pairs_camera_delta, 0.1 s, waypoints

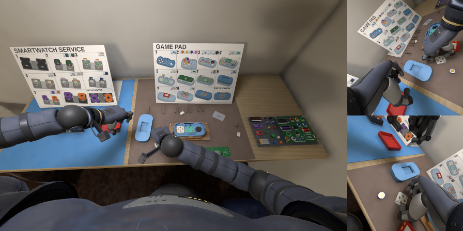R -67 131 677, 0 53 85, -48 -74 46, 22, tips 17 21 107, 17 73 108, 6 43 74, -10 40 66, -22 39 59. L -213 47 618, 0 53 85, -61 67 -42, 22, tips 16 -21 106, 17 -73 108, 6 -44 74, -10 -41 66, -22 -39 59. Base. Head 4 58. Camera 652, 0 -53 -85

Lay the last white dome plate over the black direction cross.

R: position x=+0 y=+8 z=+8 rotation rx=+0.0 ry=-0.3 rz=-0.4 grip=+1 thumb thumb_x=+0 thumb_y=-2 thumb_z=+0 index index_x=+0 index_y=-1 index_z=+0 middle middle_x=+0 middle_y=+0 middle_z=+0 ring ring_x=+0 ring_y=-1 ring_z=+0 little little_x=+1 little_y=+0 little_z=+0 | L: position x=+1 y=+0 z=+0 grip=+1 thumb thumb_x=+1 thumb_y=+0 thumb_z=+1 index index_x=+0 index_y=+0 index_z=+0 middle middle_x=+0 middle_y=+0 middle_z=-1 ring ring_x=+0 ring_y=+0 ring_z=+0 little little_x=+0 little_y=+1 little_z=+0 | base forward=+0 left=+0 turn_left=+0.0 | head pan=-0.3 tilt=-0.1
